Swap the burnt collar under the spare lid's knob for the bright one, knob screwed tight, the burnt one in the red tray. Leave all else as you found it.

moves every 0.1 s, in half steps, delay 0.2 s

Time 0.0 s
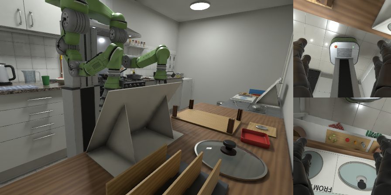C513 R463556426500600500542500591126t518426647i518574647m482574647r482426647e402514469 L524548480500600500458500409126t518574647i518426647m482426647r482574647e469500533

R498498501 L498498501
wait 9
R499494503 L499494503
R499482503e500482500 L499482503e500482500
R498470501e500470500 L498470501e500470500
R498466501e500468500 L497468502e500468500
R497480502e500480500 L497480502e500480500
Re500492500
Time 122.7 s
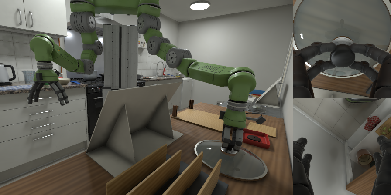C513 R388550417500600500600500499126t518426647i518574647m482574647r482426647e401512489 L583576377500600500447500415022t518520629i518482630m482482629r482520630e539494438

L496500502500610500500t500502499i500499499m500499499r500501499
L496498502500526500500t500503499i500499499m500498499r500502499
L496496502500434500500t500506500i500494500m500494500r500506500
L497494504500384500500t500505501i500493500m500492501r500507501
L497496504500374500500i500493501m500493501r500504501
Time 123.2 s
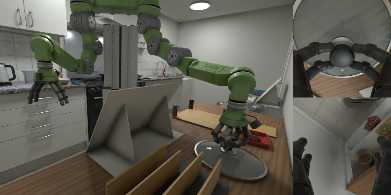C513 R388550417500600500600500499126t518426647i518574647m482574647r482426647e401512489 L583576377500600500406500466029t518524629i518479630m482479629r482522629e540492437

L499496503498374501500t500500501i500497501m500497501
L499498503499374498500
L499496503499376498500i500501500m500501500
L496496502500374500500
L498498501498374501500
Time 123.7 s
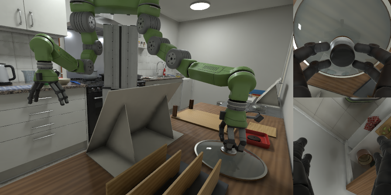C513 R388550417500600500600500499126t518426647i518574647m482574647r482426647e401512489 L583576377500600500489500401039t518527630i518472631m482472631r482527630e539495438

L498498501500376500500
L499496503500374500500
L497496504500374500500
L497500504500374500500
L496498502500374500500
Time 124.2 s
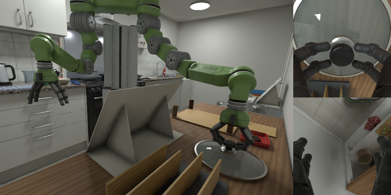C513 R388550417500600500600500499126t518426647i518574647m482574647r482426647e401512489 L583575377500600500585500448038t518527630i518473631m482473630r482527630e539496438

L498496501498374501500
L498496501498374501500
L497498504500374500500
L497498504500374500500
L498498501500374500500
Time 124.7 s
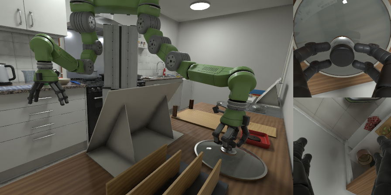C513 R388550417500600500600500499126t518426647i518574647m482574647r482426647e401512489 L583575377500600500584500554038t518527630i518473631m482473630r482527630e539498439

L499498503500376500500
L498496501498376501500
L497498504498374501500t500498500i500503500m500503500r500497500
L497498504500374500500t500496500i500505500m500505500r500495500
L497496504500384500500i500505500m500505500r500495500
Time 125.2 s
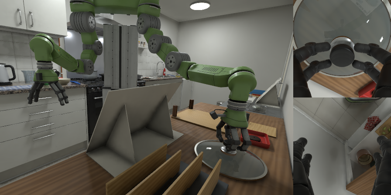C513 R388550417500600500600500499126t518426647i518574647m482574647r482426647e401512489 L583575377500600500488500599038t518527630i518473631m482473630r482527630e539498439

L496496502500426500500t500497500i500505500m500505500r500495500
L497498504500470500500i500505500m500505500r500495500
Lt500498500i500499500m500500501r500496500
Lt500497500i500499500m500499500r500501500
L499500503499508498500t500496501r500501500
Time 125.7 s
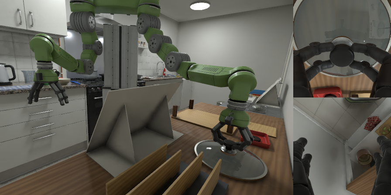C513 R388551417500600500600500499126t518426647i518574647m482574647r482426647e401512489 L583575377500600500428500570027t518522630i518479631m482478631r482521631e539498439

L499502503499550498500t500499499i500506498m500507497r500494498
L498504501500596500500t500494496i500515493m500516493r500485493
L499504503500620500500t500488492i500524486m500523487r500477486
L499502503500626500500t500485492i500525485m500525485r500474484
L497500504500626500500t500486493i500523487m500523487r500475486
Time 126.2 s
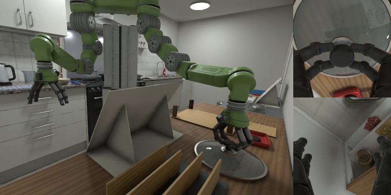C513 R388550417500600500600500499126t518426647i518574647m482574647r482426647e401512489 L583576377500600500466500594022t518519629i518481629m482481630r482519630e539498439

L499500503500626500500t501488494i500521488m500522488r500477487
L499500503500626500500i500520489m500521489r500478488
L499500503501626497500t500490495i500519490m500519490r500479489
L497500504501626497500i500518491m500518491r500480490
L497500504500626500500t499491496i500517492m500517492
